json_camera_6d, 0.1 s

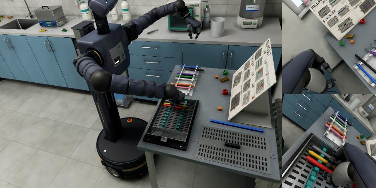R 185 66 1178, 15 74 65, 38 -65 66, 2, tips 15 34 124, 16 59 125, 6 44 65, -9 41 59, -22 41 54. L 352 -379 1424, 13 78 61, -85 -23 47, 6, tips 15 -32 125, 16 -62 126, 6 -43 74, -10 -40 66, -21 -39 60. Base. Camera 1707, -13 -78 -61
{"right": {"position": [0.185, 0.066, 1.178], "rotation": [-0.914, -0.151, 0.376, 0.378, -0.650, 0.659], "gripper": 0.002, "thumb": [0.015, 0.034, 0.124], "index": [0.016, 0.059, 0.125], "middle": [0.006, 0.044, 0.065], "ring": [-0.009, 0.041, 0.059], "little": [-0.022, 0.041, 0.054]}, "left": {"position": [0.352, -0.379, 1.424], "rotation": [-0.506, 0.582, -0.637, -0.853, -0.230, 0.468], "gripper": 0.006, "thumb": [0.015, -0.032, 0.125], "index": [0.016, -0.062, 0.126], "middle": [0.006, -0.043, 0.074], "ring": [-0.010, -0.040, 0.066], "little": [-0.021, -0.039, 0.060]}, "base": [0.000, 0.000, 0.000]}

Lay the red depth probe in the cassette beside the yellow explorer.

{"right": {"position": [0.185, 0.066, 1.178], "rotation": [-0.914, -0.151, 0.376, 0.378, -0.651, 0.659], "gripper": 0.005, "thumb": [0.015, 0.033, 0.124], "index": [0.016, 0.062, 0.125], "middle": [0.006, 0.044, 0.065], "ring": [-0.009, 0.041, 0.059], "little": [-0.022, 0.041, 0.054]}, "left": {"position": [0.352, -0.379, 1.425], "rotation": [-0.506, 0.582, -0.637, -0.853, -0.229, 0.468], "gripper": 0.006, "thumb": [0.015, -0.031, 0.125], "index": [0.016, -0.062, 0.126], "middle": [0.006, -0.043, 0.074], "ring": [-0.010, -0.040, 0.066], "little": [-0.021, -0.039, 0.059]}, "base": [0.000, 0.000, 0.000]}
